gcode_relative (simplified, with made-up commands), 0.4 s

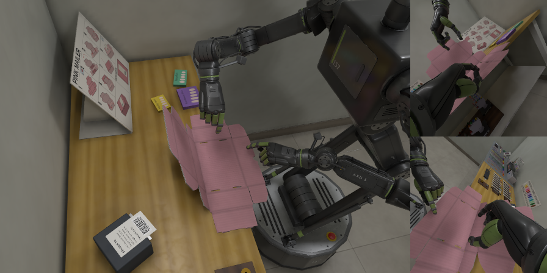R 469 -40 924, -1 1 -100, 7 100 1, 38, tips 15 10 124, 15 84 126, 6 43 74, -9 40 66, -21 39 59. L 308 28 761, 45 -27 -85, -73 44 -52, 0, tips 32 -78 95, 29 -110 122, 5 -40 64, -10 -38 58, -22 -37 54. Base. Camera 688 620 1680, -17 -62 -77, -97 23 4

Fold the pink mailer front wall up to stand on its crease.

T1 G91 G1 X4.8 Y1.5 Z-83.4 A-0.1 B-0.1 C2.4 S43.3
T2 G91 G1 X-21.5 Y-20.0 Z-50.8 A-4.6 B-9.0 C-4.4 S0.0
